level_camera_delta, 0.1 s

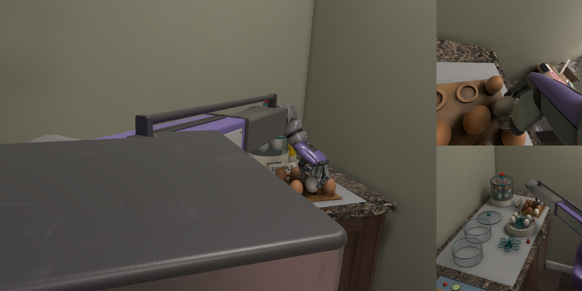R 312 386 966, 0 100 0, 79 0 -61, 36, tips 15 19 122, 23 69 123, 6 69 122, -8 30 71, -17 30 62. Base. Camera 440, 1 27 96, 100 -3 0

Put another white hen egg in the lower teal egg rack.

R482465494500493500485t500507499i500495500m500497500r500499496l501500497
